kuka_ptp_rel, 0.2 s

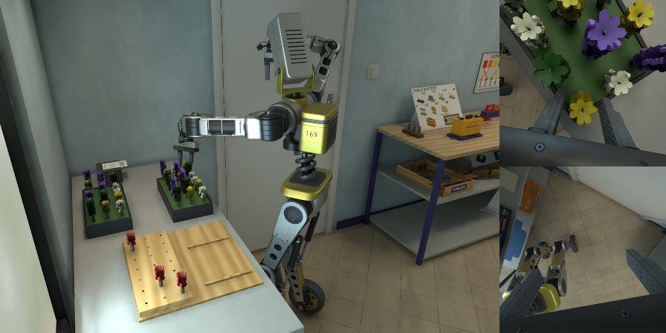R joints 10 129 17 104 -45 104 -158, 297 -358 475, 0 0 -100, 0 -100 0, 110. L joints 85 11 -101 61 83 -89 147, 532 108 111, -2 26 -97, 100 9 0, 44. Torso joints 458. Base. Camera -467 1410 839, 41 -81 -41, -89 -45 0

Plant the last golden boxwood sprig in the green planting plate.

R: PTP_REL {A1 -0.06, A2 0.01, A3 0.01, A4 -0.01, A5 0.00, A6 -0.03, A7 0.00}
L: PTP_REL {A1 0.32, A2 0.11, A3 0.20, A4 0.21, A5 0.14, A6 -0.37, A7 -0.02}
